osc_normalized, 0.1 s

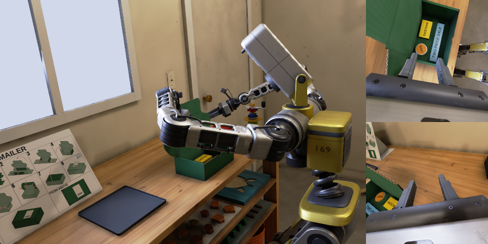R 572 -239 176, 77 51 -39, 55 -83 -1, 50. L 477 98 214, 5 -53 -85, -100 0 -6, 42. Base. Camera -277 1074 622, 59 -76 -29, -80 -59 -10

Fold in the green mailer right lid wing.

[0.000, 0.000, 0.000, 0.000, 0.000, 0.000, 0.09, 0.070, 0.072, 0.067, -0.133, 0.025, -0.011, 0.24, 0.000, 0.000, 0.000]
